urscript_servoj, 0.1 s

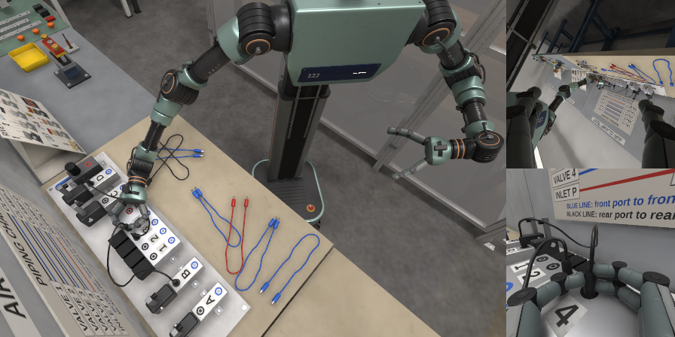R joints -19 48 46 21 48 122, 401 -691 895, 98 -16 -11, -16 -99 5, 8, tips 0 -14 129, 12 10 130, -12 11 130. L joints -14 51 116 -62 86 27, 301 188 1064, -23 -91 -35, 93 -10 -36, 126, tips 0 75 145, 12 -74 147, -12 -74 147. Torso joints 803. Base. Camera 732 -329 1780, -50 8 -86, 11 99 2
servoj([-0.3250, 0.8342, 0.7957, 0.3657, 0.8346, 2.1319]) # right
rq_move(240) # right
set_thumb([0.000, -0.014, 0.129]) # right
set_index([0.012, 0.010, 0.130]) # right
set_middle([-0.012, 0.011, 0.130]) # right
servoj([-0.2437, 0.8867, 2.0231, -1.0767, 1.4977, 0.4780]) # left
rq_move(0) # left
set_thumb([0.000, 0.075, 0.145]) # left
set_index([0.012, -0.074, 0.147]) # left
set_middle([-0.012, -0.074, 0.147]) # left
set_torso([0.803])
set_base([0.000, 0.000, 0.0000])

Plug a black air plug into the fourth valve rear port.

servoj([-0.3120, 0.8283, 0.7784, 0.3539, 0.8437, 2.1361]) # right
rq_move(206) # right
set_thumb([0.000, -0.022, 0.130]) # right
set_index([0.012, 0.021, 0.130]) # right
set_middle([-0.012, 0.021, 0.130]) # right
servoj([-0.2427, 0.8848, 2.0241, -1.0787, 1.4983, 0.4801]) # left
set_base([0.000, 0.000, 0.0001])
